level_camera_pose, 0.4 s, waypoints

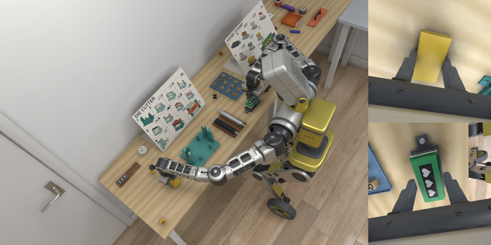R 132 1514 1098, 0 100 0, 77 0 -64, 49. L -363 1561 639, 1 100 0, 53 0 85, 43. Base. Camera 1576, -16 83 54, 98 18 0
R533879525500600500577500436049 L409890410501600500553500585043 B500500500

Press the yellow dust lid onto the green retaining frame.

R542853538 L418859420500600500573500568032
